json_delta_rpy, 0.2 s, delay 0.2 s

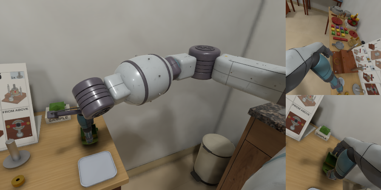R 684 276 52, 11 -2 -99, 98 -18 11, 72, tips 21 12 153, 30 104 155, 6 104 154. L 457 667 220, 69 -28 -67, 0 -92 39, 119, tips 21 13 152, 30 -130 154, 6 -130 154. Camera 193 370 453, 74 -50 -45, -53 -85 8

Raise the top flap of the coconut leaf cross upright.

{"right": {"position": {"x": -4.1, "y": 0.6, "z": -5.6}, "rotation": {"roll": -0.2, "pitch": -1.7, "yaw": -0.1}, "grip": 0.67, "index": {"index_x": 0.0, "index_y": 1.1, "index_z": -0.5}}, "left": {"position": {"x": 0.1, "y": -0.1, "z": 0.0}}}
